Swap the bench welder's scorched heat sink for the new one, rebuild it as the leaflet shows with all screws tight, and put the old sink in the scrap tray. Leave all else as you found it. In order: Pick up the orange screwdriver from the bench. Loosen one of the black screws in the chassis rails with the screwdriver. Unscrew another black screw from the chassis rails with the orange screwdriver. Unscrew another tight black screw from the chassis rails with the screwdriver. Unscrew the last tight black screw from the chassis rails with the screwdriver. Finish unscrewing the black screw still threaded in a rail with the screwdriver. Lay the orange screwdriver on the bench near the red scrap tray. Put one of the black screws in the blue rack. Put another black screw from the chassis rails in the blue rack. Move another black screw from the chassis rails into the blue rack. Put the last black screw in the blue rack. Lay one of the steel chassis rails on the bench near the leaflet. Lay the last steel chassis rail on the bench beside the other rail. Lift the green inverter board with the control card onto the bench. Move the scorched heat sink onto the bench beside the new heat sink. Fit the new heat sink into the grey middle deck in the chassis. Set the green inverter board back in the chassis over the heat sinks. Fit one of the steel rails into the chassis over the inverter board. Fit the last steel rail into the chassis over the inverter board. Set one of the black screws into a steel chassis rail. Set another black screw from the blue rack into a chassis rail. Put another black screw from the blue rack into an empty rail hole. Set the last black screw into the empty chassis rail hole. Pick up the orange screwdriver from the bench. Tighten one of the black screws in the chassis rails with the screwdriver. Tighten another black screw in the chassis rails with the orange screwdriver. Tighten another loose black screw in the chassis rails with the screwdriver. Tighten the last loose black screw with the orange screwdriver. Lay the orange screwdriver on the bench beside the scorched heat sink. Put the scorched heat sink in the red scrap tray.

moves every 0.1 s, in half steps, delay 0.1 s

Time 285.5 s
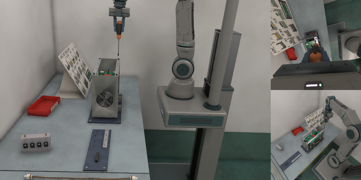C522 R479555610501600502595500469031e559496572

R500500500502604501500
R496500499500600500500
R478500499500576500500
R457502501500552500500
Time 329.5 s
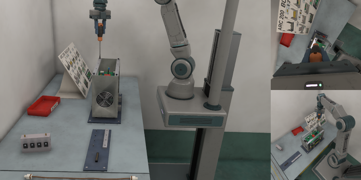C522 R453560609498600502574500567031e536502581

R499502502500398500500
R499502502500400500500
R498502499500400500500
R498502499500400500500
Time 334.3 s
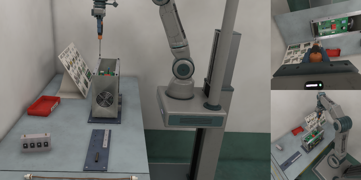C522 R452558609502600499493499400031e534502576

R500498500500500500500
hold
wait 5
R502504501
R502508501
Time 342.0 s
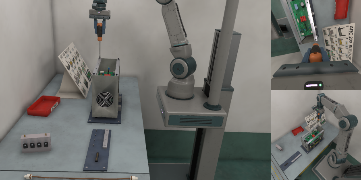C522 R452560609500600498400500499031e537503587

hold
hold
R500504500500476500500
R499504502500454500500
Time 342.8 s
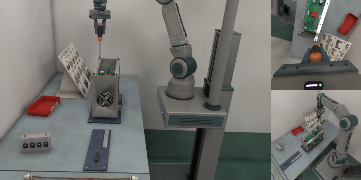C522 R452560610501600498411500454031e538503588

hold
hold
R500502500500478500500
R500502500500454500500
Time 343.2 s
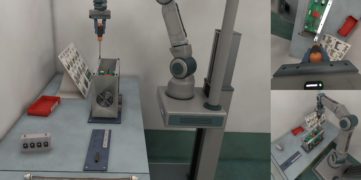C522 R452560610501600498415500448031e538503588

R500502500500446500500
R500504500500450500500
R500504500500468500500
hold
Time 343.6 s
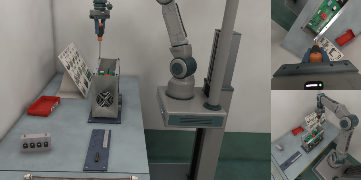C522 R452560610501600499437500422031e538503589

hold
R500496500
R500490500
R500484500500500500500
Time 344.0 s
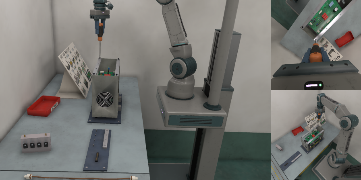C522 R452559610502600499438500422031e538503589

R500482500
R500484500
R501486496500502500500
R499490482500512500500
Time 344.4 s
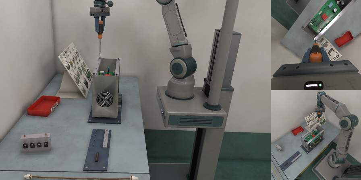C522 R452556609502600499437500422031e538503589

R499496464500522500500
R501498451500526500500
R501496444500526500500
R502498437500526500500
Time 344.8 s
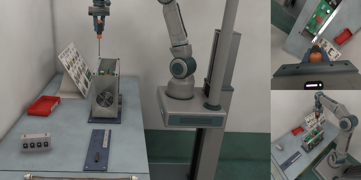C522 R452555600501600498424500435031e539502585

R502498432500528500500
R504500424500528500500
R506500418500526500500
R505502415500526500500
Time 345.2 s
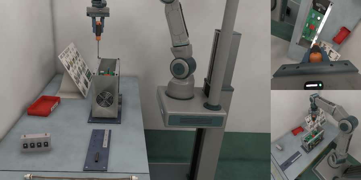C522 R453555583501600499412500452031e541500579

R507502416498526499500
R505500419498526499500
R503498421500526500500
R505500422500528500500
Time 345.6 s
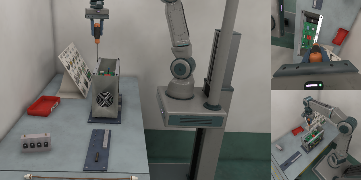C522 R454555563501600498404500473031e541499575

R504502424499528502500
R502502427499526502500
R499500430500526500500e485504494
R500500436500528500500
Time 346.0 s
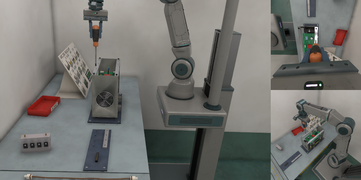C522 R455555549500600498400500490031e540500572

R501502441498528499500
R503502445498526499500
R501502454500524500500
R502504474500516500500
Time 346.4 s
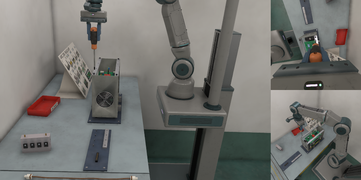C522 R455556536500600498401500512031e537501569

R501508491
R502508501
hold
hold
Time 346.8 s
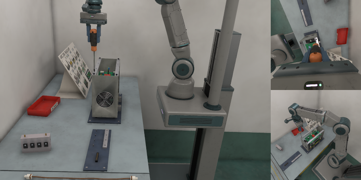C522 R455557536500600498401500513031e537501569

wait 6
R496504499
R493508500
R494510501
R500508500
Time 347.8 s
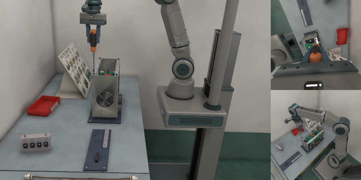C522 R454559536500600498401500513031e535501569

R502506501
R502508501
hold
hold
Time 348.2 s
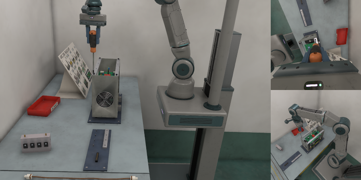C522 R454559536499600498401500513031e536501569

R500508500501520498500
R502508501501536498500
R502508501501526498500
hold
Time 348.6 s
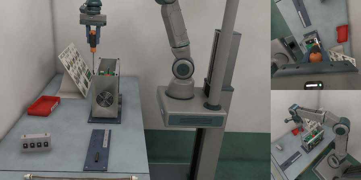C522 R455559536499600498404499528031e536501569

R499508502
hold
R500508500501504498500
R502508501500520500500
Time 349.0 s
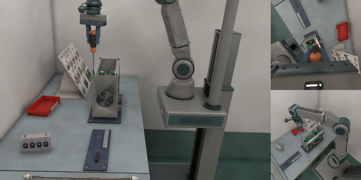C522 R454559536499600498405500530031e536501569

R502508501500534500500
R502510501500526497500
hold
hold
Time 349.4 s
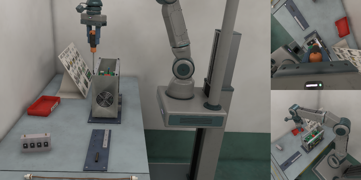C522 R455559536498600498411499546031e537501568

R500510500500520497500
R500510500500536497500
R500510500501528498500
hold
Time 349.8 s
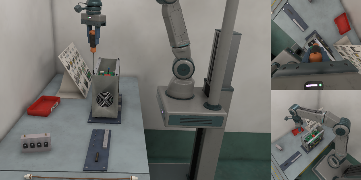C522 R455559536498600498420499559031e537501568

hold
hold
hold
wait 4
R500508500500488497500
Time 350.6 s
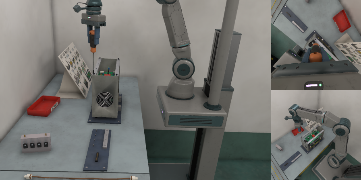C522 R455559536498600499421499561031e537501568

R500506500500476497500
R501504498500472497500
R503502500501472498500
R504500498500472500500
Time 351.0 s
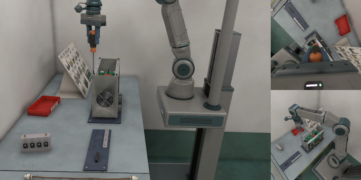C522 R455559536499600499411499545031e537501568

R501496498498472499500
R500494500500472500500
R500494500500472500500
R501494498500472500500
